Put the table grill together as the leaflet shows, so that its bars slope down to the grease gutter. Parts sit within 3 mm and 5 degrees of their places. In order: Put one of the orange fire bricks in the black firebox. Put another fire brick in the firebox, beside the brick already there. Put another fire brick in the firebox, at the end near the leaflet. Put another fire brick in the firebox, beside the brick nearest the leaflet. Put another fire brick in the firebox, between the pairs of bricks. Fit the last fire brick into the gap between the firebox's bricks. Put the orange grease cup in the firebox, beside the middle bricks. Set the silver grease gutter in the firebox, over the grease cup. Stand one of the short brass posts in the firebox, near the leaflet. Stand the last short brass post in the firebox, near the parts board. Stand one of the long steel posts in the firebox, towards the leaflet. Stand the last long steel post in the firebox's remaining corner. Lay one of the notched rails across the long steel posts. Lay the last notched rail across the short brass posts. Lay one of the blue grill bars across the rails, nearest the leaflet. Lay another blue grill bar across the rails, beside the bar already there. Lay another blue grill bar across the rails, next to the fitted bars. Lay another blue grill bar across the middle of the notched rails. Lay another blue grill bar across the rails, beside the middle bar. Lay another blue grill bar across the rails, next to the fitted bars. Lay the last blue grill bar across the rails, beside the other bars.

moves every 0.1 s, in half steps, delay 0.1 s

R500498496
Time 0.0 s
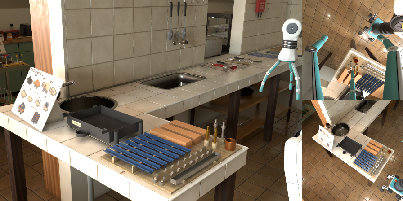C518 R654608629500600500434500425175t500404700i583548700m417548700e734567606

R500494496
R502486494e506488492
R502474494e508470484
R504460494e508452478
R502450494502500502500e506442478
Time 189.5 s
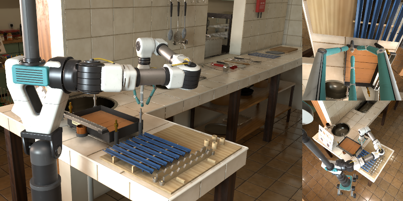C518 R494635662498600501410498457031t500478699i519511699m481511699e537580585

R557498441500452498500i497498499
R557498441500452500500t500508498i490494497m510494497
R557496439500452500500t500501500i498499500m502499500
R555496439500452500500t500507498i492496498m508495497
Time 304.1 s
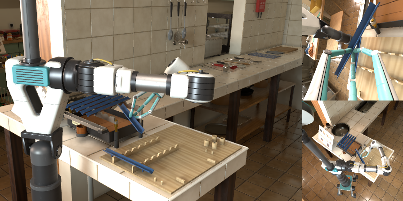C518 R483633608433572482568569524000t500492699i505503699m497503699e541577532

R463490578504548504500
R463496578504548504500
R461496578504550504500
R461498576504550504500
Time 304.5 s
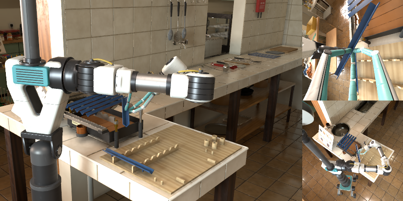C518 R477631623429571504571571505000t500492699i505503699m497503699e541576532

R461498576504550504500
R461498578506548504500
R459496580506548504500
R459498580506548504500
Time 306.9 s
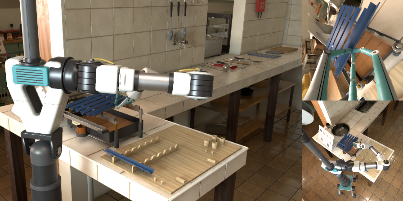C518 R461640663447564555552576462000t500492699i505503699m497504699e543579547

hold
hold
hold
R496504498498506500500
R496512500494510502500
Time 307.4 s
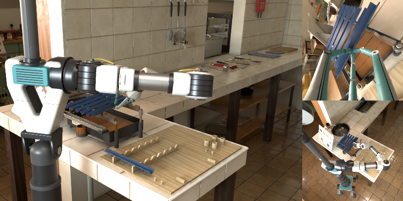C518 R461640663447564555552576462000t500492699i505503699m497504699e543579547

R494520500
R494522500t500510497i488493495m513491494
R496516498498502500500t500503499i496497498m504497498
R496506498t500499500i501500500m499500500
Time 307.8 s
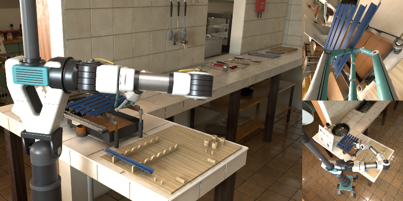C518 R461644664448565556550576458000t500492699i505503699m497504700e543580549

Rt500499500i501500500m499500500
Rt500498500i501500500m499500500
Rt500498500i502500500m498500500
Rt500495500i505502500m494502500
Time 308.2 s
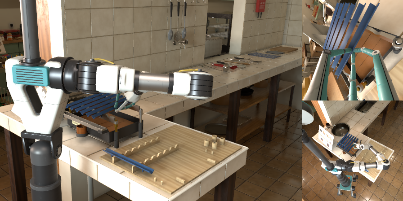C518 R461644664449565556549576457005t500490699i507505699m495506700e543580549

Rt500497500i506502500m491502499
Rm491502499
Ri501501500m496500499
Rt500499500m500499500
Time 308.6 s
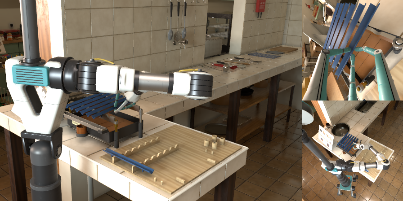C518 R461644664449565556549576457017t500486699i513507699m486508699e543580549

hold
hold
Ri500499500
R496498498
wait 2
R502484490500498500500
R510468484500496498500
R512446478500488498500
R510434474500480498500
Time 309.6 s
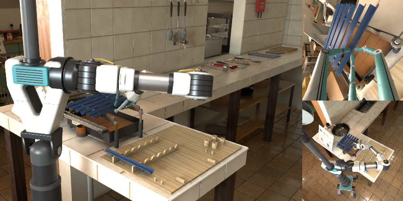C518 R462643663448565555550575457017t500485699i513507699m487508699e543579547

R514438458500470498500m501500500
R521452436500462498500
R527472418500456498500
R529486408500454498500
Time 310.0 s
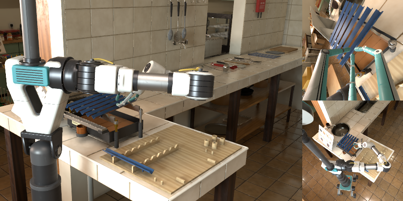C518 R464633656442566547557575465016t500485699i513507699m488507699e542577540

R529494408500452498500
R529496408500450498500
R529496408498450498500
R529496408498450498500
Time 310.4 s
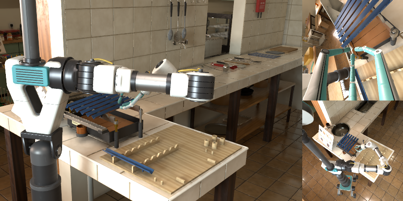C518 R469631638432567529565574483016t500485699i513507699m488507699e541576531

R527498408498450498500
R527498410498450496500
R527498410498450496500
R527498410496452496500e500502490
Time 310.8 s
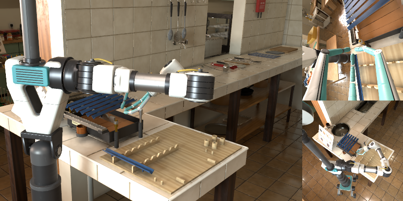C518 R474631621427568508568573503016t500485699i513507699m488507699e540575527

R525506410496452496500e500506492
R523516412496450496500
R521538420496450496500
R517556432496450496500
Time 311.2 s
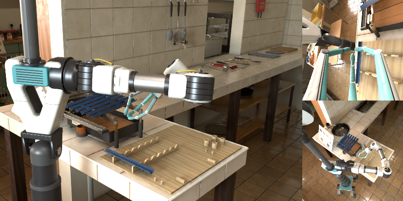C518 R479632604430570486567572521016t500485699i513507699m488507699e539575526

R512576450496452496500
R506586464496452496500
R500594478496452496500
R498596488496454496500
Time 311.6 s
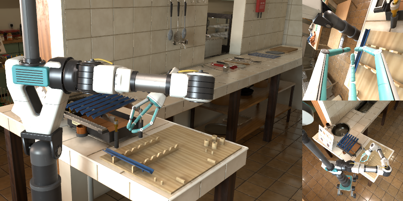C518 R483644593438570465559571538016t500485699i513507699m488507699e541577532

R496594494498462496500
R496586498500470496500
R496570498500480496500
R496552498
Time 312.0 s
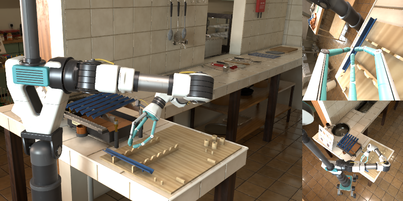C518 R483661591449570450549571550016t500485699i513507699m488507699e543581546

R496532498
hold
hold
hold
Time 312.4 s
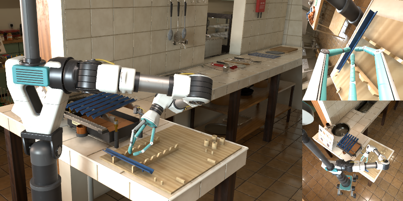C518 R483669590452571447547571552016t500485699i513507699m488507699e543584550

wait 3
R498498500
hold
hold
R498498498
hold
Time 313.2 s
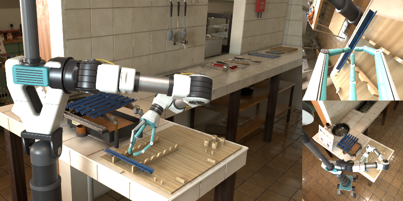C518 R484669591453571448548571552016t500485699i513507699m488507699e543584550

hold
R492514490
R486530482
R480540476
R480534478
R484522486
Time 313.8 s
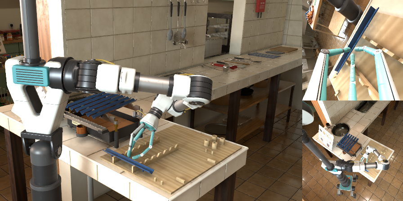C518 R482673588453571447548571552016t500485699i513507699m488507699e543584550

R492508492
hold
Rt500502500i498499500m502499500
Rt500504500i496498500m503498500
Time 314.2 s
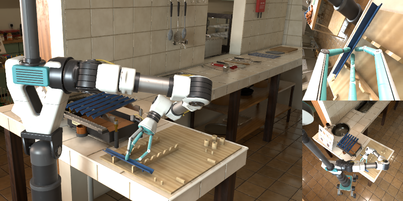C518 R481676587453571448548571552016t500485699i513507699m488507699e542585550

Ri496498500m504498500
Rt500504500i496498500m504498500
Rt500504500i496498500m504498500
Rt500499500i496498500m503498500
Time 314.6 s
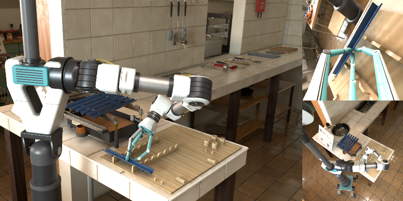C518 R481676587453571448548571552006t500490699i508504699m493505699e542585550

Ri496498500m503498500
Ri500499500m504497500
Rt500503499i496498498m503498498
R496498498t500509497i490494495m509495495
Rt500513495i483491492m515491492
Rt500513495i483490492m516491492
Rm515491493
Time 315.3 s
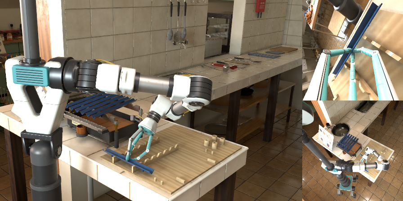C518 R481676586453571448548571552000t500491698i504502699m496502698e542585550

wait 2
R498478500
R498456500500502500500
R498428498500504500500t500511496
R498414498500508500500
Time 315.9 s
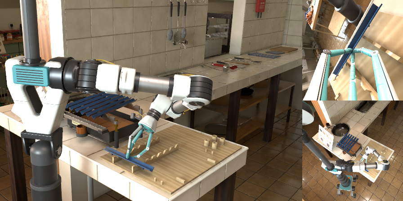C518 R481672587452571448548571552000t500492698i504503699m496503698e542584548

R498404498502512500500
R500404500502518500500
R498404502502526502500
R498406504500532502500
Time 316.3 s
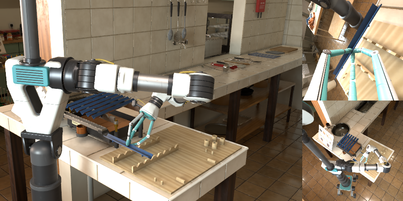C518 R481656587449572453552570549000t500492698i504503699m496503698e542580540

R498406512502538502500e489480432
R496410520502542502500e487484434
R494416532502546502500e487490442
R490426544502546502500e490494454
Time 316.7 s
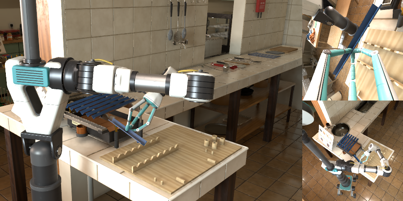C518 R480641591439572467562569537000t500492698i504503699m496503698e540576529

R487444560504548504500
R485462570504548504500
R485478578504548504500
R483488580504548504500
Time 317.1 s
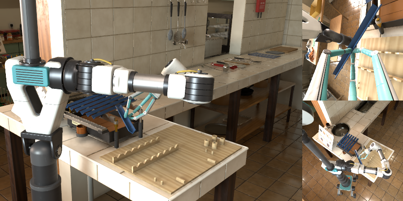C518 R478632603431571487569570519000t500492698i504503699m496503698e539575523

R483496582504548504500
R481496580504548504500
R481498580504550504500
R479498580506550504500
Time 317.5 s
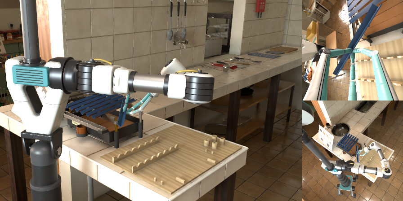C518 R475631618429570509570571500000t500492698i504503699m496503698e539575524

R479498580506550504500
R479496582506548504500
R479496582504548504500
R477496582504546504500
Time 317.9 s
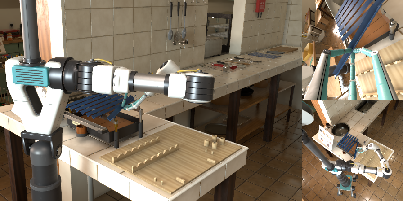C518 R473631632432568529567573484000t500492698i504503699m496503698e539575525

R477496580504542504500
R479498578504538504500
R481504564504532504500
R484514548504526504500
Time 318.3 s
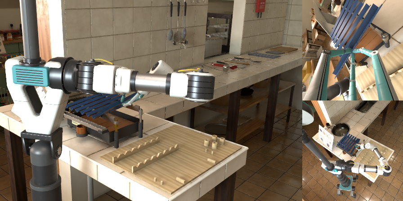C518 R470632650441566548558575468000t500492698i504503699m496503698e541575531

R488522528504518502500
R492528512502512500500
R496532504500508500500
R496530500
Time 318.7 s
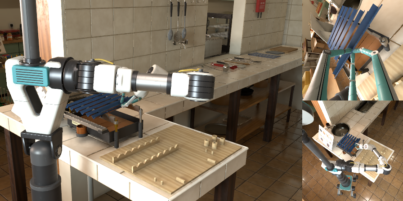C518 R469636656446564555553576463000t500492698i504503699m496503698e541577535

R496520498
hold
hold
hold
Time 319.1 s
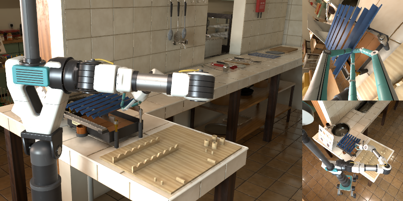C518 R469640656447564555552576462000t500492698i504503699m496503698e541577535

hold
hold
R496496498
hold
